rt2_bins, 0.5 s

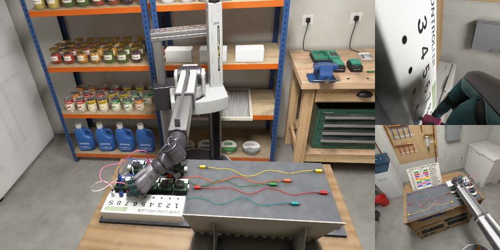R 867 -314 78, -29 -77 -56, 94 -35 0, 0, tips 16 41 121, 16 62 122, 7 32 70, -7 29 63, -17 31 56. Base. Camera 1762 -113 925, -84 4 -54, 9 99 -7

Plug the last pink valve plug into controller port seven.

0 127 127 124 128 128 128 254 128 130 126 128 127 127 128 128 128 128 128 128 128 128 128 128 128 128
